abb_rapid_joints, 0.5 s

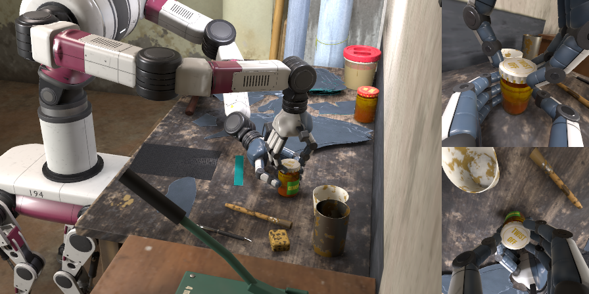R joints 105 18 90 51 87 86 3, 757 -176 92, 0 -1 -100, -87 -49 0, 46, tips 0 -32 144, 23 22 145, 0 32 147, -23 23 146. L joints 93 2 62 64 137 -30 -133, 753 -171 40, 70 -68 -21, -70 -72 0, 47, tips 0 34 144, 23 -30 146, 0 -30 146, -23 -30 147. Torso joints 104. Camera 883 -1345 771, -22 85 -48, 97 26 1
T_ROB_R: MoveAbsJ [105.5,18.2,89.9,50.8,87.0,85.8,3.4], vmax, fine, tool0;
T_ROB_R: g_MoveTo 46.2;
T_ROB_R: Set_thumb [0.0,-32.3,144.3];
T_ROB_R: Set_index [23.0,21.6,145.2];
T_ROB_R: Set_middle [0.0,31.6,147.2];
T_ROB_R: Set_ring [-23.0,22.9,145.9];
T_ROB_L: MoveAbsJ [92.5,1.5,62.5,63.7,137.1,-30.2,-133.0], vmax, fine, tool0;
T_ROB_L: g_MoveTo 47.2;
T_ROB_L: Set_thumb [0.0,34.4,144.5];
T_ROB_L: Set_index [23.0,-29.8,146.4];
T_ROB_L: Set_middle [0.0,-30.5,146.5];
T_ROB_L: Set_ring [-23.0,-30.0,146.7];
Set_torso [103.6];

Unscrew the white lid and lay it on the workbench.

T_ROB_R: MoveAbsJ [106.8,18.4,89.9,51.3,87.6,86.9,-5.4], vmax, fine, tool0;
T_ROB_R: g_MoveTo 31.4;
T_ROB_R: Set_thumb [0.0,-8.1,136.6];
T_ROB_R: Set_index [23.0,13.1,143.2];
T_ROB_R: Set_middle [0.0,9.6,141.9];
T_ROB_R: Set_ring [-23.0,13.3,143.3];
T_ROB_L: MoveAbsJ [92.5,1.4,62.5,63.5,137.0,-30.1,-133.0], vmax, fine, tool0;
T_ROB_L: g_MoveTo 33.0;
T_ROB_L: Set_thumb [0.0,27.5,143.5];
T_ROB_L: Set_index [23.0,-25.7,145.4];
T_ROB_L: Set_middle [0.0,-26.5,145.4];
T_ROB_L: Set_ring [-23.0,-26.0,145.6];
